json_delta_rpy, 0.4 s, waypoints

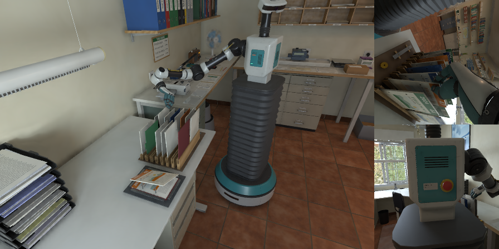R 509 -436 238, 53 23 -82, -34 94 4, 0, tips 16 40 124, 22 53 126, 5 53 125, -13 52 122, -27 49 109. Base. Camera 1464 471 864, -68 -53 -51, -60 80 -4

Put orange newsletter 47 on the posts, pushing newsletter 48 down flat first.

{"arm": {"position": {"x": -8.2, "y": -2.1, "z": 93.1}, "rotation": {"roll": -3.4, "pitch": -5.7, "yaw": 2.8}, "thumb": {"thumb_x": 4.1, "thumb_y": 33.4, "thumb_z": -18.6}, "index": {"index_x": -2.8, "index_y": -21.3, "index_z": -10.2}, "middle": {"middle_x": -0.2, "middle_y": -9.9, "middle_z": -5.2}, "ring": {"ring_x": 1.4, "ring_y": -5.8, "ring_z": -2.3}, "little": {"little_x": 0.1, "little_y": 0.0, "little_z": 0.0}}, "base": {"forward": 0.3, "left": 0.2, "turn_left": 0.0}}
